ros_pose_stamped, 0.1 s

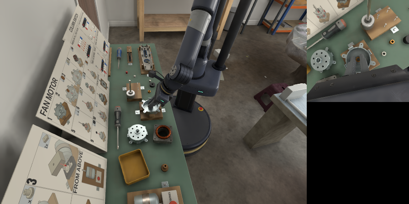R 454 -119 56, 10 -46 -88, -98 -21 0, 15. Base. Camera 946 45 652, -64 -20 -75, -35 93 5
pose: {position: {x: 0.4542, y: -0.1193, z: 0.0564}, orientation: {x: 0.753, y: -0.611, z: 0.188, w: 0.154}}
gripper: {position: 0.0147}
base: {forward: 0.0000, left: 0.0000, turn_left: 0.000}

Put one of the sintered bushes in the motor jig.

pose: {position: {x: 0.4541, y: -0.1187, z: 0.0563}, orientation: {x: 0.742, y: -0.602, z: 0.228, w: 0.186}}
gripper: {position: 0.0120}
